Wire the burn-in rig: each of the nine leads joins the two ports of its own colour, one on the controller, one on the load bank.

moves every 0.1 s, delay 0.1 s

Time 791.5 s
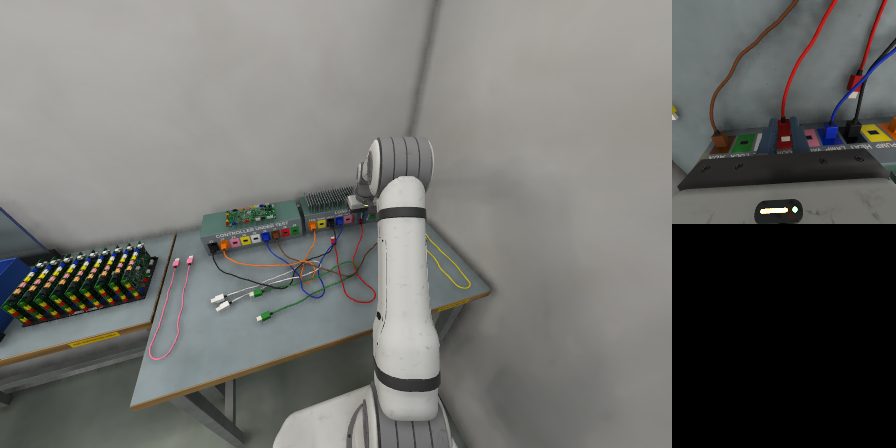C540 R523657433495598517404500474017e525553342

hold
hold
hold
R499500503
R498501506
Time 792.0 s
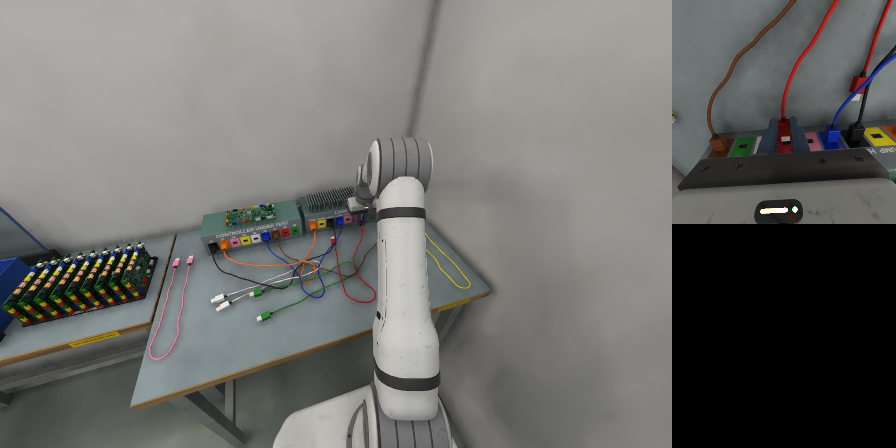C540 R523658433495598518404500474017e524554342

R497501507
R497500507
R497500511
R496500516501499500500
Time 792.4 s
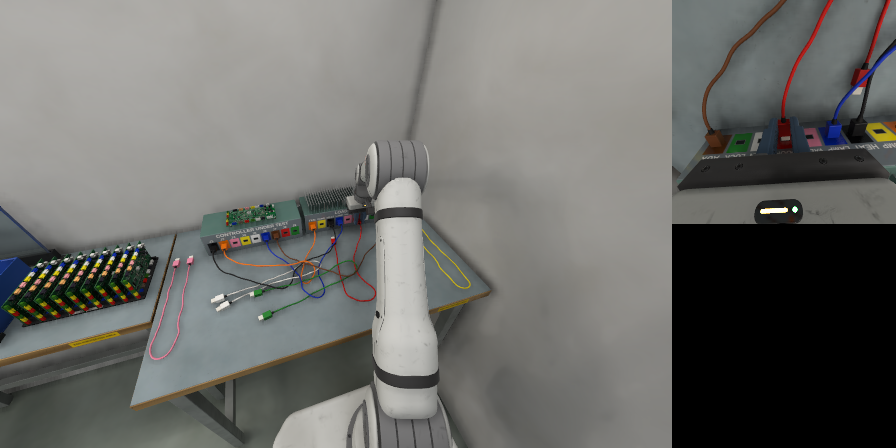C540 R522658437495598517404500474017e524556345

R496500514
hold
R498500504
R499500499
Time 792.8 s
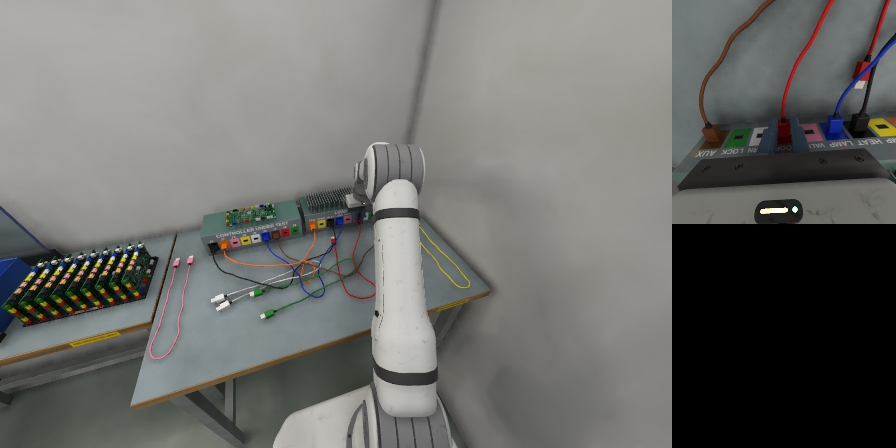C540 R521658438496599517404500473017e524558346

R500500498
hold
hold
R500500499499500500510
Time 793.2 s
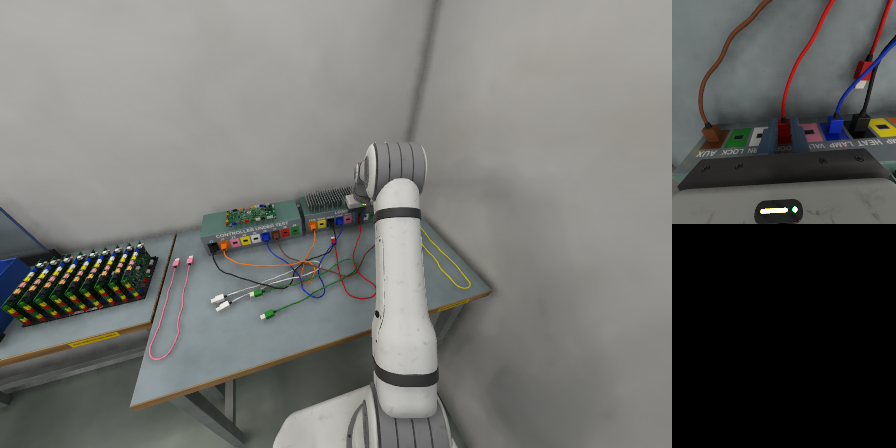C540 R521658438495598518404501473017e524556345

hold
R500500499500500500500
hold
R499492499
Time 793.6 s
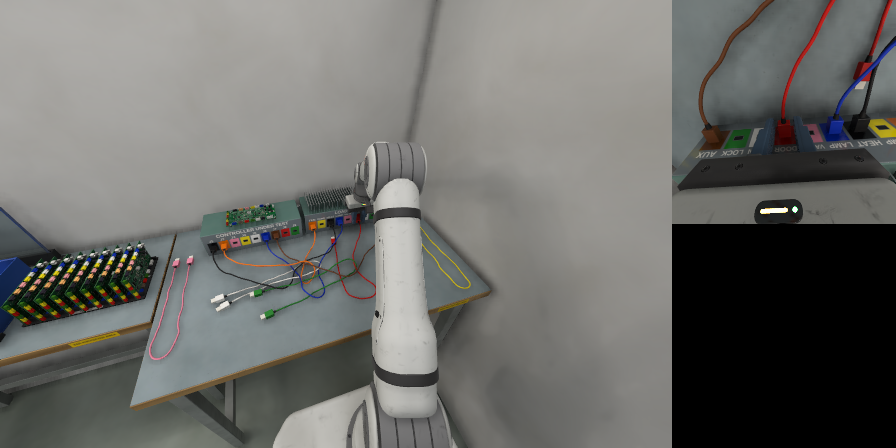C540 R521658438496598518404501473027e524557345

R499479499
R490475491498501499500
R474482477494504499500
R461491466491505498500
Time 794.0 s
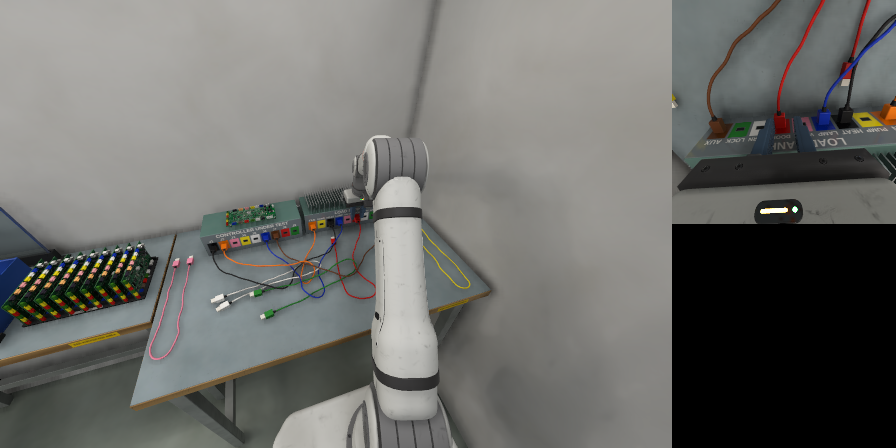C540 R516650433497599514403500476027e521552341

R457496462490505498500
R461499465491505498500
R468501471493505499500
R478500480495503500500
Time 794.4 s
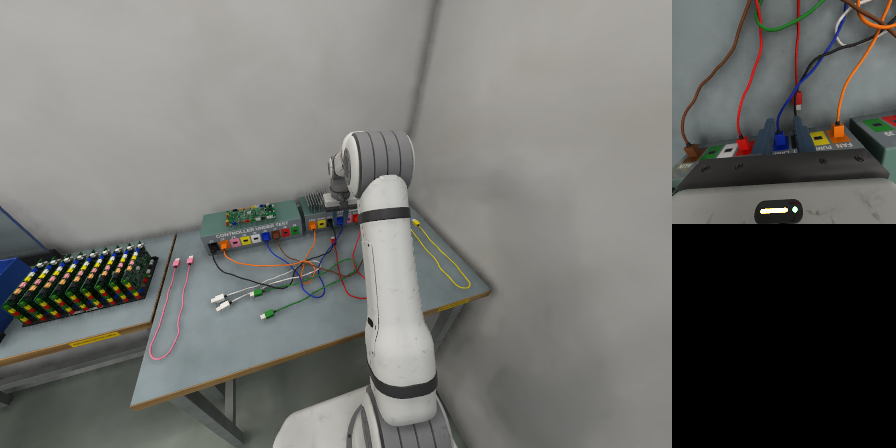C540 R500649419500600502401501483027e513548335

hold
hold
hold
R500500500
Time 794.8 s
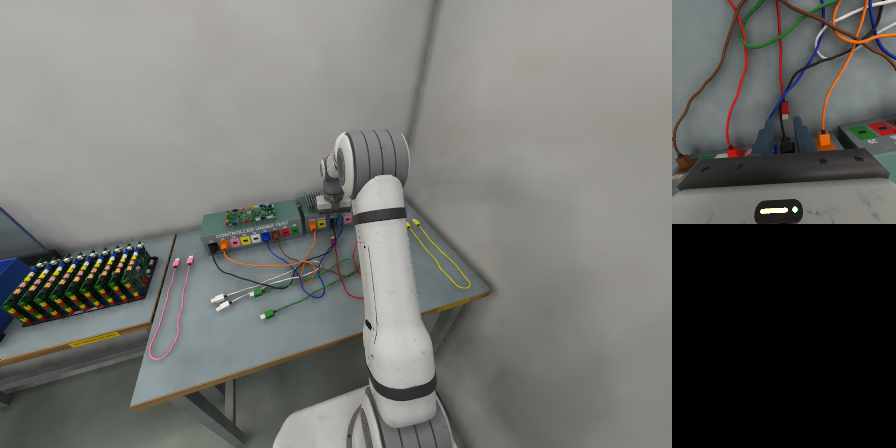C540 R497649416500600500401500484027e512548335

R498501499
R492507497500499500500
R487514495
R486521495500498500500
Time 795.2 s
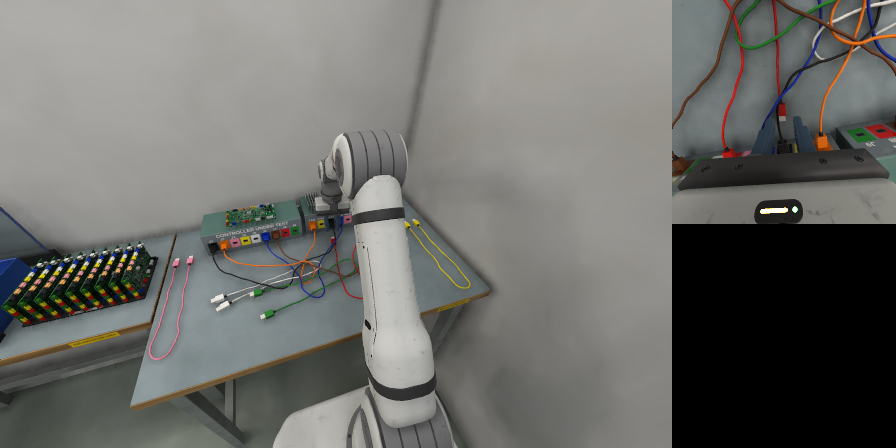C540 R494652415500600500401500483027e511549336

R490524496
R495524498
R499521499
R506512501
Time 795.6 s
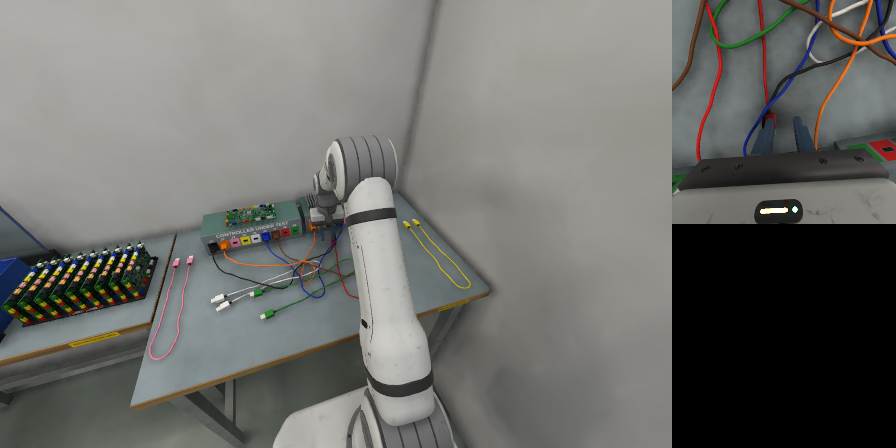C540 R492661414500600500402500482027e509551338

R512503502
R515500502
R514500502
hold
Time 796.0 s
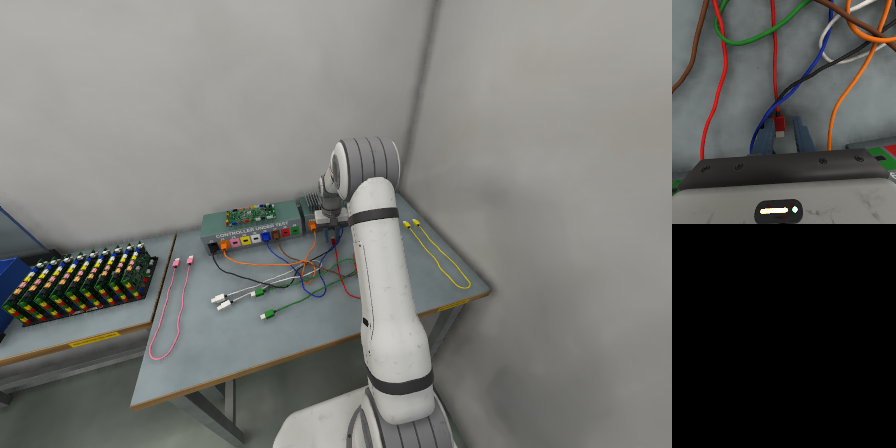C540 R496663415500600500402500481026e510552339

R504502499
R502506498
R502510498499501499474
R502508498
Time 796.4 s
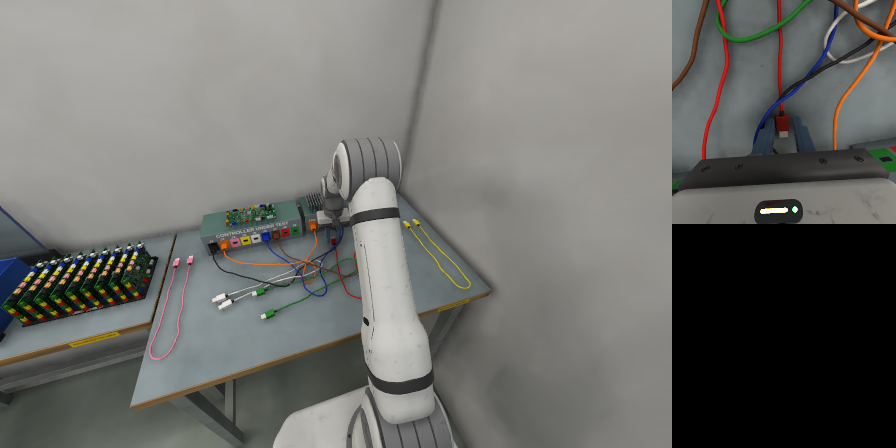C540 R497665416500600500402500481026e511553340

hold
hold
hold
R501501499500500500500
hold
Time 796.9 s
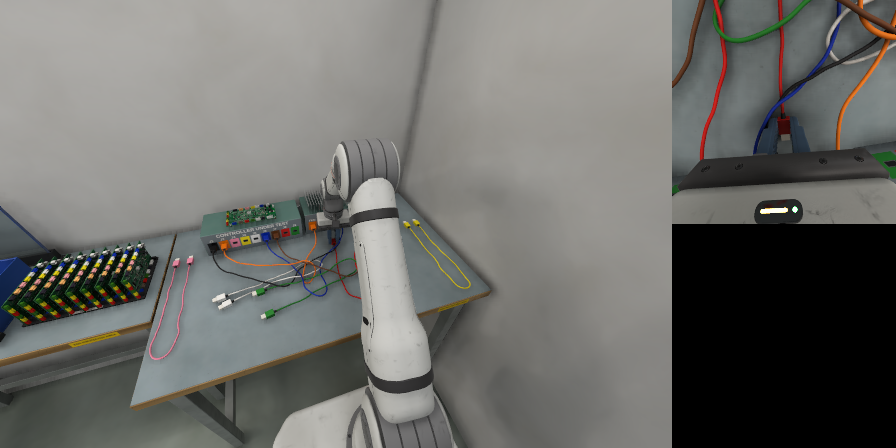C540 R497666416500600500402500481017e511554341

hold
R490496497
R479488495
R479472496
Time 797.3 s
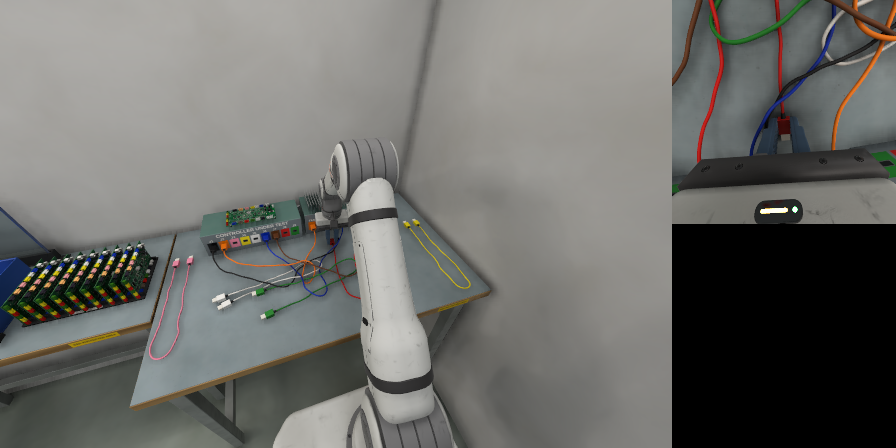C540 R494665415500600500402500481017e510553340

R486458497
R481455498500499500500
R469464497500497500500
R453485496500496500500
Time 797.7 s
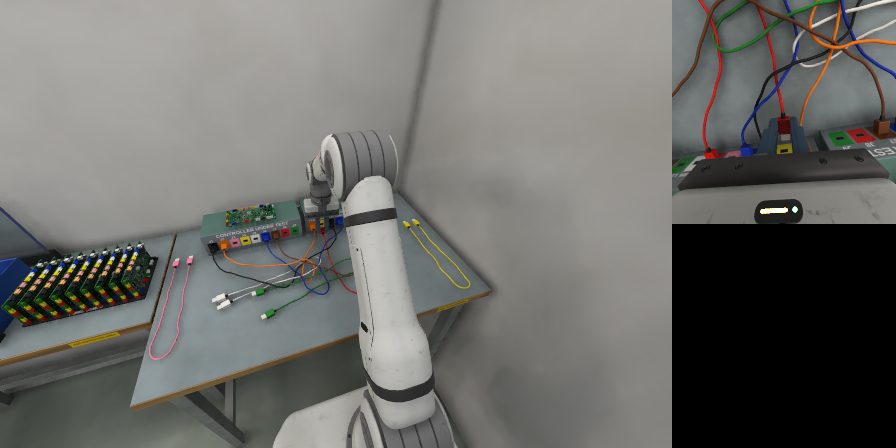C540 R483647414500600501402500479017e506548333

R442504495500495500500
R438514495500494500500
R444516495500494501500
R465520497
